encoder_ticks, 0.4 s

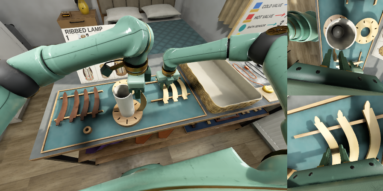R joints 99 37 -117 88 111 -73 71, 534 -230 22, 1 0 -100, 0 -100 0, 25. L joints 92 4 -79 98 128 -126 -144, 411 -52 187, 1 0 -100, 98 -19 1, 24. Torso joints 279. Base. Camera 161 -17 524, 56 -13 -82, -23 -97 0
3180,2470,715,3046,3306,1216,2859,25,3100,2090,1146,3160,3503,614,409,24,279,0,0,2048

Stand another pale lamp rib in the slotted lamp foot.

3265,2530,702,3203,3191,1247,2942,16,3126,2090,1150,3160,3533,610,417,24,279,0,0,2048
